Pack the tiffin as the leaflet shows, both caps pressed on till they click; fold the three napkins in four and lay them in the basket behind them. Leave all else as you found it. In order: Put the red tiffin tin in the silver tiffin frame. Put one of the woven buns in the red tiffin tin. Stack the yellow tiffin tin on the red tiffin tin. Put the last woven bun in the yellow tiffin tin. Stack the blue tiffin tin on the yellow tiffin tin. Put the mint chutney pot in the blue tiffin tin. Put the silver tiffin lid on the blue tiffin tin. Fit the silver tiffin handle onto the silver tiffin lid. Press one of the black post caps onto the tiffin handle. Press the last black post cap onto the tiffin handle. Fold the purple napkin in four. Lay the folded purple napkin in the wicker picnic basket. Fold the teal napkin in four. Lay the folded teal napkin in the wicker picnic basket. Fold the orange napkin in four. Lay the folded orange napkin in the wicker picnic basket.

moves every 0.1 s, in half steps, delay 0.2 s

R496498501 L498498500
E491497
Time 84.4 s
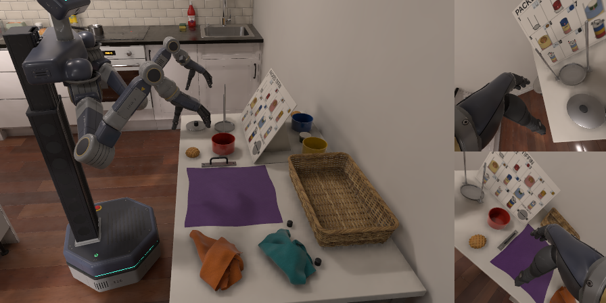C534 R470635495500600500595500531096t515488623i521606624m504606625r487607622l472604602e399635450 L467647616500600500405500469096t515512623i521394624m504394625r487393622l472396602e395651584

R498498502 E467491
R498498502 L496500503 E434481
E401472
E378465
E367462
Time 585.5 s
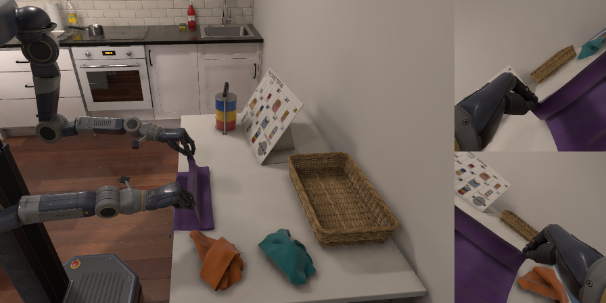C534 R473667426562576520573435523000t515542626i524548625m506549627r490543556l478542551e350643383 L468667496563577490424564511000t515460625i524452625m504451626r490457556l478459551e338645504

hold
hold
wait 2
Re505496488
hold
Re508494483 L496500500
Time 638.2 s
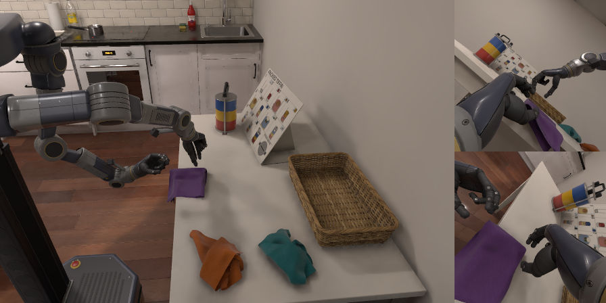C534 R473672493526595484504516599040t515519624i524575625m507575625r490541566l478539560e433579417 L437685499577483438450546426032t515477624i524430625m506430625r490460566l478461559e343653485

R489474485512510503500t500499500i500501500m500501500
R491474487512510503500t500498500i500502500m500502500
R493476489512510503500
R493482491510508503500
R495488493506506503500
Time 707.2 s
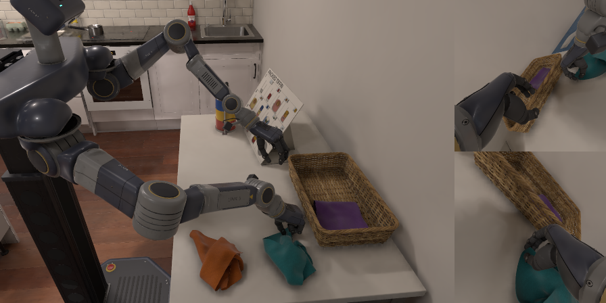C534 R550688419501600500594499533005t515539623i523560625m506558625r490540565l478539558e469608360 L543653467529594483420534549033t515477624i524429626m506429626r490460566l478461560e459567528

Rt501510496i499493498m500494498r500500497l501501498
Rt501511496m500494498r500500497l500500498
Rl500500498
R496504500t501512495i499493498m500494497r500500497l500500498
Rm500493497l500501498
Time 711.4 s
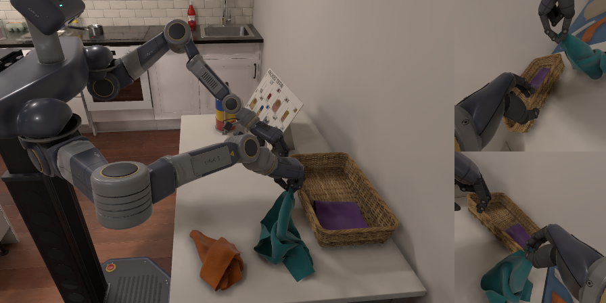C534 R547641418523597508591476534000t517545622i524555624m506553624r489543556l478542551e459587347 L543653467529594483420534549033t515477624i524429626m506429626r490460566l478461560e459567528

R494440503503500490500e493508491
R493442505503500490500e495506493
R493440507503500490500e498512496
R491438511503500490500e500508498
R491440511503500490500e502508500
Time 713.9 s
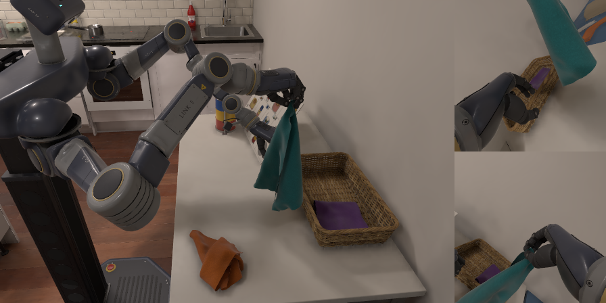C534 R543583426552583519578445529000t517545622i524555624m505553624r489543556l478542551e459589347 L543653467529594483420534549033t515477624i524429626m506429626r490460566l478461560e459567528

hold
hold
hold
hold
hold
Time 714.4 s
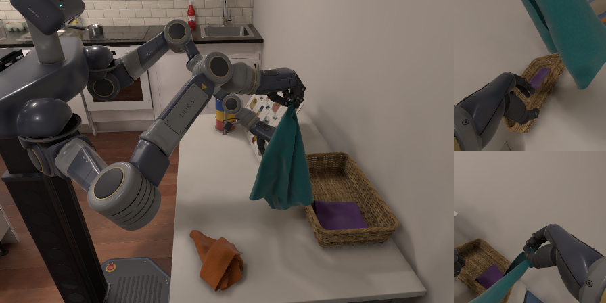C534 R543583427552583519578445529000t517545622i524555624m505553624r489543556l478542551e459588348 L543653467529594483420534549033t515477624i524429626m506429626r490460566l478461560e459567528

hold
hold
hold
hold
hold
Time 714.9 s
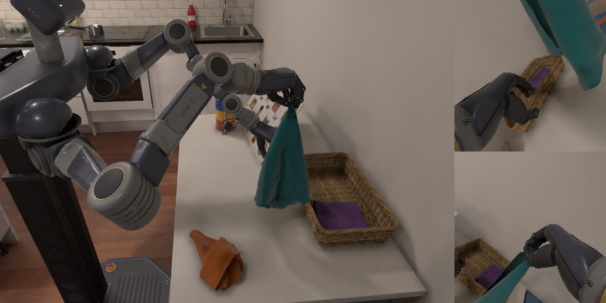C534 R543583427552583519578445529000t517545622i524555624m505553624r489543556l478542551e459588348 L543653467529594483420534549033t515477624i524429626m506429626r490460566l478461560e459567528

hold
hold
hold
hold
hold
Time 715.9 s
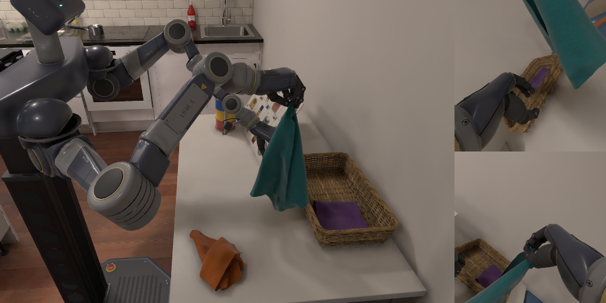C534 R543583427552583519578445529000t517545622i524555624m505553624r489543556l478542551e459588348 L543653467529594483420534549033t515477624i524429626m506429626r490460566l478461560e459567528

hold
hold
hold
hold
hold
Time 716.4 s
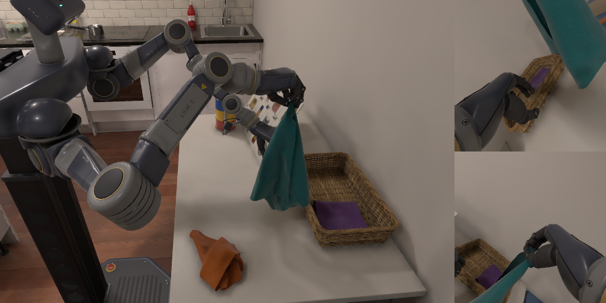C534 R543583427552583519578445529000t517545622i524555624m505553624r489543556l478542551e459588348 L543653467529594483420534549033t515477624i524429626m506429626r490460566l478461560e459567528

hold
hold
hold
hold
hold
hold
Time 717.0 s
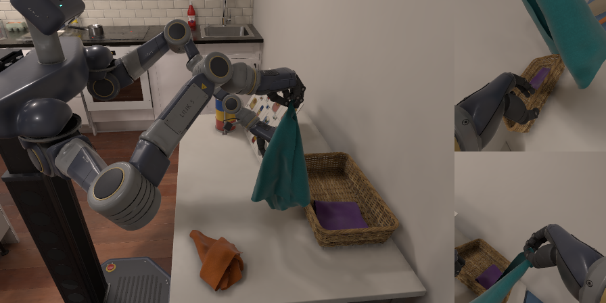C534 R543583427552583519578445529000t517545622i524555624m505553624r489543556l478542551e459588348 L543653467529594483420534549033t515477624i524429626m506429626r490460566l478461560e459567528

hold
hold
hold
hold
hold
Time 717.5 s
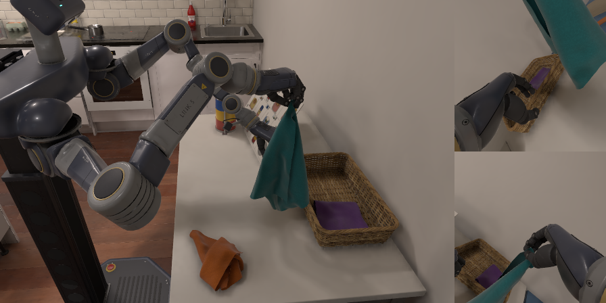C534 R543583427552583519578445529000t517545622i524555624m505553624r489543556l478542551e459588348 L543653467529594483420534549033t515477624i524429626m506429626r490460566l478461560e459567528

hold
hold
hold
hold
hold
hold
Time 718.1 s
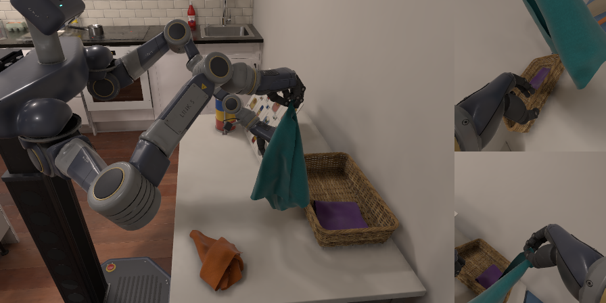C534 R543583427552583519578445529000t517545622i524555624m505553624r489543556l478542551e459588348 L543653467529594483420534549033t515477624i524429626m506429626r490460566l478461560e459567528

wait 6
Re506510505
Re511520509
hold
hold
hold
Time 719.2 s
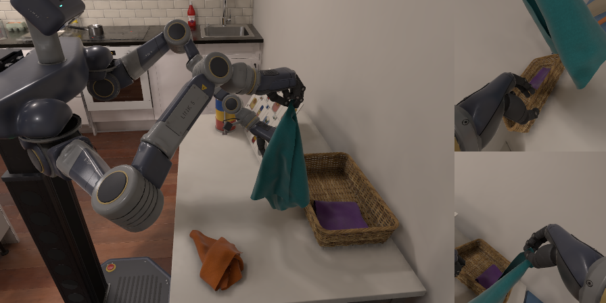C534 R543583427552583519578445529000t517545622i524555624m505553624r489543556l478542551e460590348 L543653467529594483420534549033t515477624i524429626m506429626r490460566l478461560e459567528

B499500500
B493501500
B481503500
R490496501 B466506500
B454508500
B446509500
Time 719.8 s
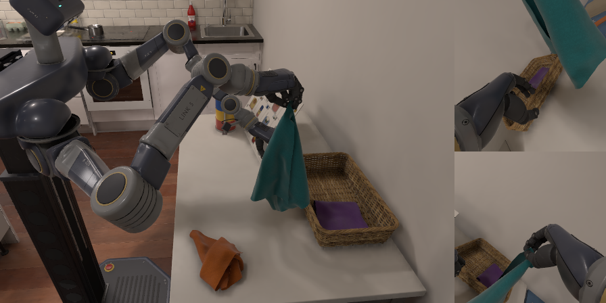C534 R541584427551584519579445529000t517545622i524555624m505553624r489543556l478542551e457591349 L541654467529594483419533549033t515477624i524429626m506429626r490460566l478461560e455567528

B442509500
B441510499
B444510499
B450508500
R502500502 B459506500
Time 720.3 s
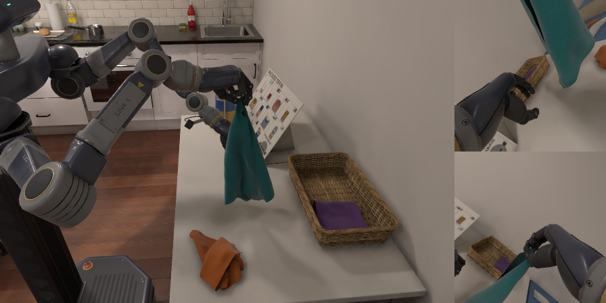C534 R509582429552583519578445529000t517545622i524555624m505553624r489543556l478542551e427591351 L510652469529594483420534549033t515477624i524429626m506429626r490460566l478461560e426567530

B470505500
B484503500
hold
hold
hold
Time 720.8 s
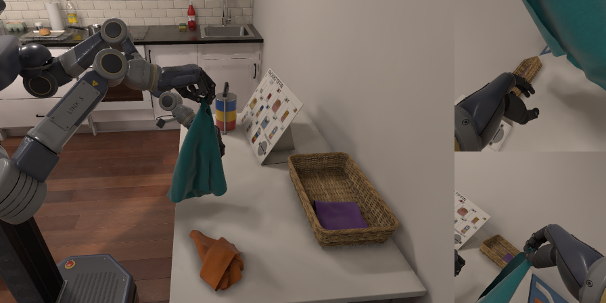C534 R488582431552583519578445529000t517545622i524555624m505553624r489543556l478542551e408591353 L489652471530594483420534549033t515477624i524429626m506429626r490460566l478461560e407567532

hold
hold
hold
hold
hold
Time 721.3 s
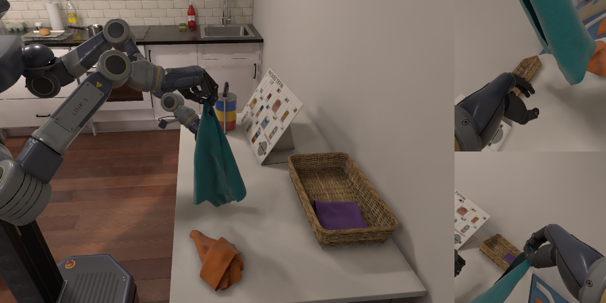C534 R490583430552583519578445529000t517545622i524555624m505553624r489543556l478542551e408591352 L491653470529594483420534549033t515477624i524429626m506429626r490460566l478461560e407567532

hold
hold
hold
hold
hold
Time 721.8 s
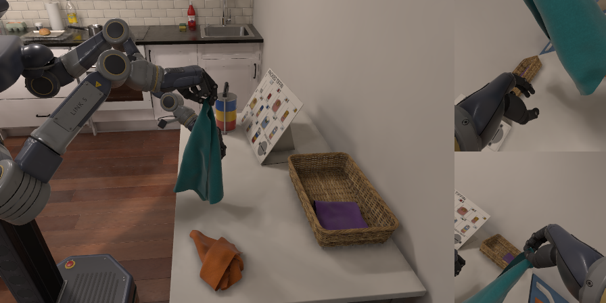C534 R490583431552584519578445529000t517545622i524555624m505553624r489543556l478542551e408591352 L491653470529594483420534549033t515477624i524429626m506429626r490460566l478461560e407567532

hold
hold
hold
hold
hold
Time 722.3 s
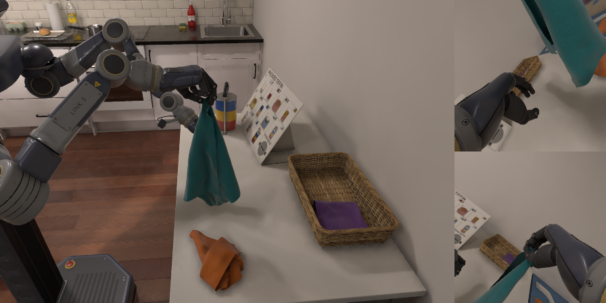C534 R490583430552583519578445529000t517545622i524555624m505553624r489543556l478542551e408591352 L491653470529594483420534549033t515477624i524429626m506429626r490460566l478461560e407567532

hold
L498500502
L498502502498500498500
L498506500498502498500
L498508500498502498500
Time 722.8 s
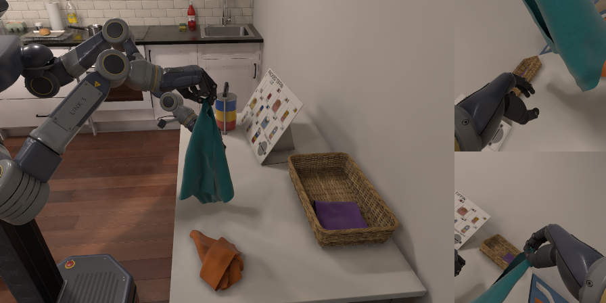C534 R490583430552583519578445529000t517545622i524555624m505553624r489543556l478542551e408591352 L491653471529594483420534549033t515477624i524429626m506429626r490460566l478461560e407567532

L498508500496502496500
L498508500494502495500e505526516
L498508498494504495500e505528516
L498508498495504493500e502534522
L496508498493504491500e502542526
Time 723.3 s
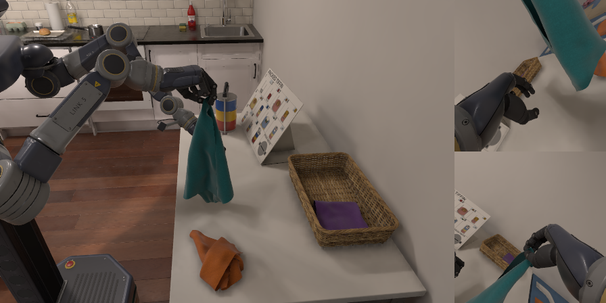C534 R490583431552583519578445529000t517545622i524555624m505553624r489543556l478542551e408591352 L491655470531593480422537550033t515477624i524429626m506429626r490460566l478461560e407572536

L496506496491504491500e501548528
L499502494489506489500e499550530
L496502496487506489500e497552530
L494498495485506489500e493552532
L494494495485506487500
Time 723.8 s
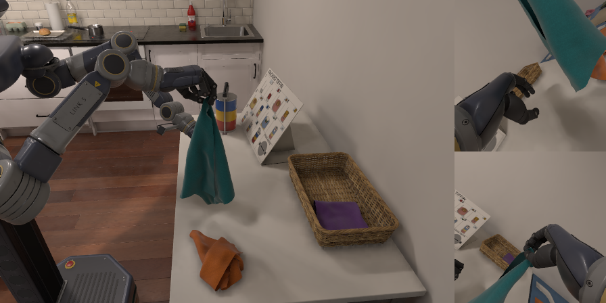C534 R490583431552583519578445529000t517545622i524555624m505553624r489543556l478542551e408591352 L491657469537588472427547550033t515477624i524429626m506429626r490460566l478461560e407581542

L492490495485506487500e489562531
L490488495483508486500e485564531
Re502500502 L488486497483508486500e481562528
L488484501483508484500e477560528
L486482503483508484500e478558522
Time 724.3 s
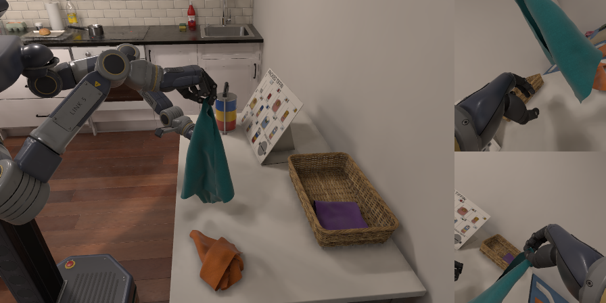C534 R490583431552583519578445529000t517545622i524555624m505553624r489543556l478542551e408591352 L491655467545578457437562546033t515477624i524429626m506429626r490460566l478461560e404596551

L484482505485508485500e476554520
L483484507487508485500e474550518
L481486508487508487500e475552514
L483486513489508487500e473550512
L482488516491508487500e471548509
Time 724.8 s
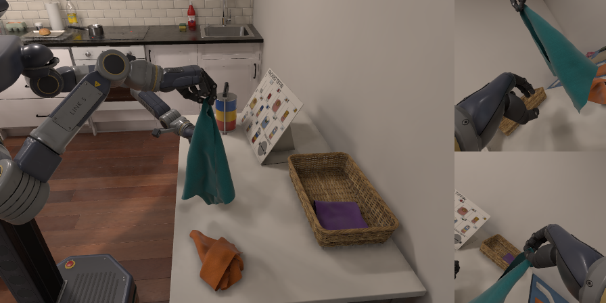C534 R490583431552583519578445529000t517545622i524555624m505553624r489543556l478542551e408591352 L488651468552564443449576540033t515477624i524429626m506429626r490460566l478461560e397612558

L482492518493508487500e471546507
L480496518495506490500e471544505
L482498518497504492500e472542503
L484498519497504492500e472540499
L484502519499504494500e474536498
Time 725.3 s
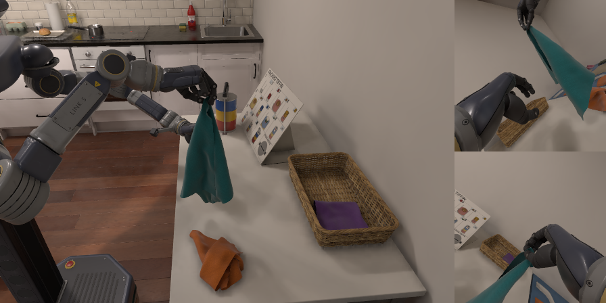C534 R490583431552583519578445529000t517545622i524555624m505553624r489543556l478542551e408591352 L483648472554554435461584537033t515477624i524429626m506429626r490460566l478461560e388625562

L484506519501504494500e476532498
L486506519e480528498
L488506517500502498500e482524496
L491506515502500498500e484522495
L493508511502500498500e488518495
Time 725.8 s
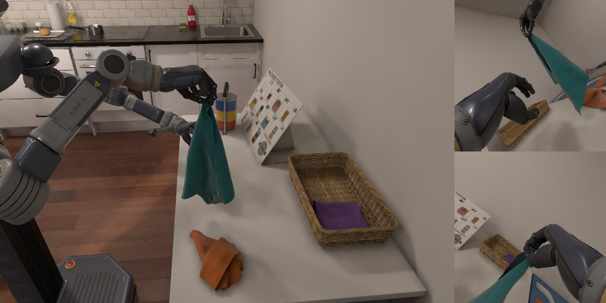C534 R490583431552583519578445529000t517545622i524555624m505553624r489543556l478542551e408591352 L480649477555550433467587537033t515477624i524429626m506429626r490460566l478461560e380635562

L493506509e492514495
L493504507e494510497
L495502506e496506498
Le500502498
hold
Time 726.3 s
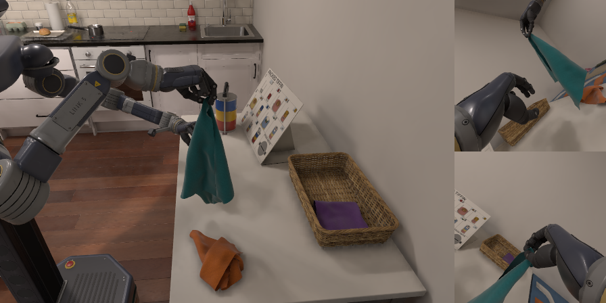C534 R490583431552583519578445529000t517545622i524555624m505553624r489543556l478542551e408591352 L478651480555550433468587538033t515477624i524429626m506429626r490460566l478461560e376640561

hold
R496498500500498500500
R496498500498494500500
R496498500496488500500
R496498500496482500500
R494498499496480500500
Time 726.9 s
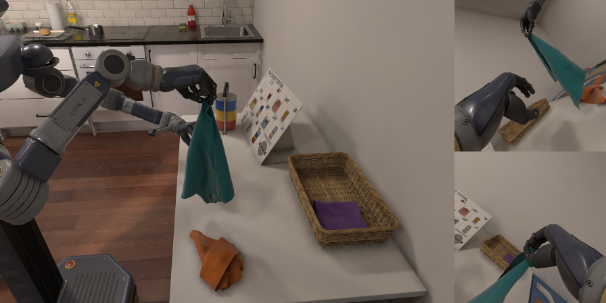C534 R490583431551584519578445531000t516545622i524555624m505553624r489543556l478542551e407591352 L478651480555550433468587538033t515477624i524429626m506429626r490460566l478461560e376640561

R494498499494478499500
R494498499494476499500
R494498501494474499500
R494496501494474499500
R496498500494474501500
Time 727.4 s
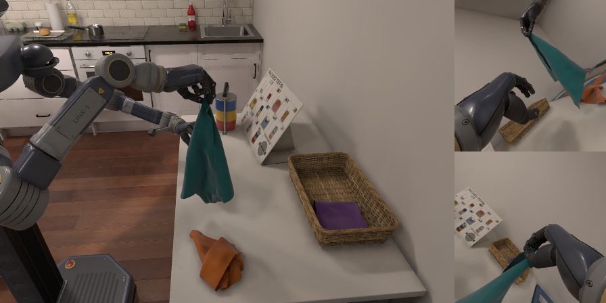C534 R489582431547585525570447548000t516545622i524554624m505553624r489543556l478542551e407594351 L478651480555550433468587538033t515477624i524429626m506429626r490460566l478461560e376640561

R496498500494476501500
R494498501494476499500e509502511
R494498501494476499500
R494496501494476499500
R494496501494474499500
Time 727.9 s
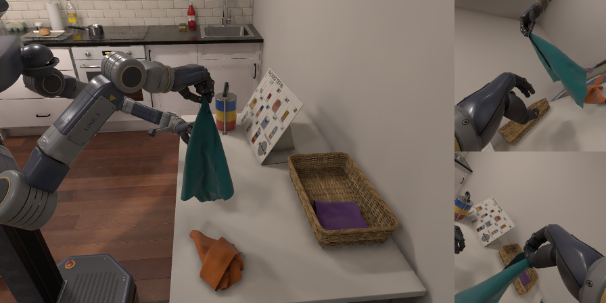C534 R488582431540586530557450566000t516545622i524554624m505553624r489543556l478542551e409597354 L478651480555550433468587538033t515477624i524429626m506429626r490460566l478461560e376640561

R496498502492474501500
R496498502492476501500
R494498501494476499500
R494498501494476499500
R494496501494476499500
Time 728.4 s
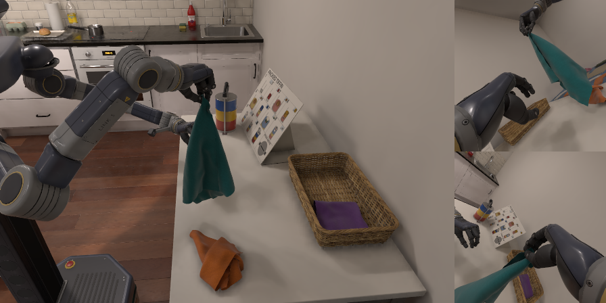C534 R487582432532589533539456581000t516545622i524554624m505553624r489543556l478542551e413596359 L478651480555550433468587538033t515477624i524429626m506429626r490460566l478461560e376640561

R494496501494474499500
R496498502492474501500
R496498502492476501500e513474529
R494498501494478499500
R494498501494480499500
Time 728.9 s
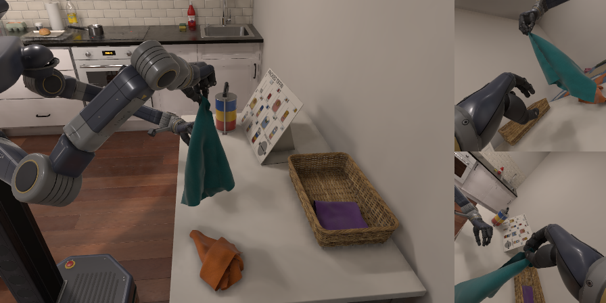C534 R486582432524591535519461590000t516545622i524554624m505553624r489543556l478542551e417593366 L478651480555550433468587538033t515477624i524429626m506429626r490460566l478461560e376640561

R494498501494480499500
R496498502496486500500
R496498500498492500500
hold
hold
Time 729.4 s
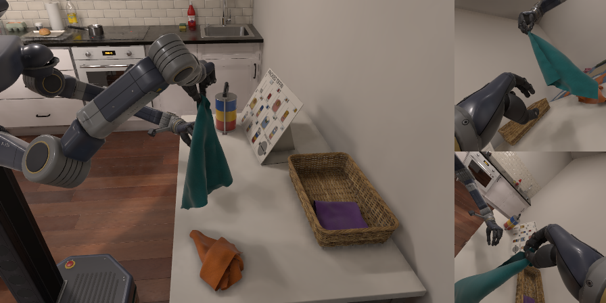C534 R485582433518592534501465594000t516545622i524554624m505553624r489543556l478542551e420588372 L478651480555550433468587538033t515477624i524429626m506429626r490460566l478461560e376640561

hold
hold
hold
hold
hold
hold
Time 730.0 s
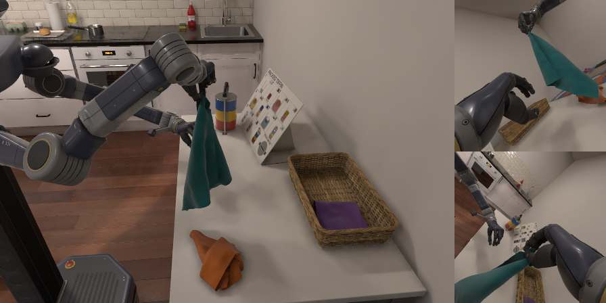C534 R485582433518592534500466594000t516545622i524554624m505553624r489543556l478542551e420588372 L478651480555550433468587538033t515477624i524429626m506429626r490460566l478461560e376640561

hold
hold
hold
hold
hold
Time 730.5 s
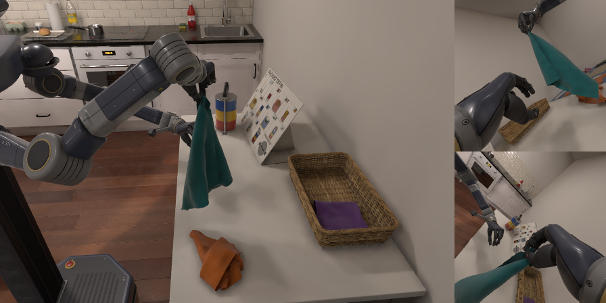C534 R485582433518592534500466594000t516545622i524554624m505553624r489543556l478542551e420588372 L478651480555550433468587538033t515477624i524429626m506429626r490460566l478461560e376640561

hold
hold
hold
hold
hold
